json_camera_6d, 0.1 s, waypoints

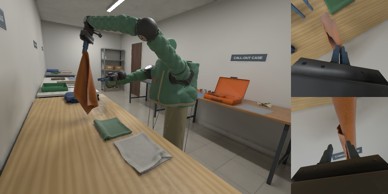R -372 -142 1126, -74 27 -62, 68 22 -70, 44. L -431 -330 964, -16 99 -6, -6 -7 -100, 5. Base. Camera 1264, 6 -97 -24
{"right": {"position": [-0.372, -0.142, 1.126], "rotation": [0.056, 0.938, 0.343, 0.676, 0.217, -0.705], "gripper": 0.044}, "left": {"position": [-0.431, -0.330, 0.964], "rotation": [0.985, 0.154, -0.075, -0.064, -0.074, -0.995], "gripper": 0.005}, "base": [0.000, 0.000, 0.000]}

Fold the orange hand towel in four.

{"right": {"position": [-0.364, -0.140, 1.109], "rotation": [0.042, 0.951, 0.307, 0.597, 0.223, -0.771], "gripper": 0.044}, "left": {"position": [-0.431, -0.330, 0.964], "rotation": [0.991, 0.134, -0.006, 0.003, -0.067, -0.998], "gripper": 0.000}, "base": [0.000, 0.000, 0.000]}
